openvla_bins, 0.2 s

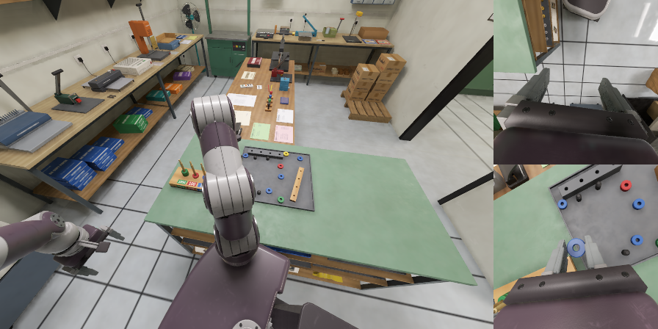R -51 -23 844, 26 14 96, 89 35 -29, 35. L -452 286 529, 0 64 77, -32 73 -61, 94. Base. Head -65 50. Camera 802, 0 -64 -77

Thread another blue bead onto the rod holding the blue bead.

95 121 114 128 120 119 1 128 128 128 128 128 128 255 128 128 128 128 128
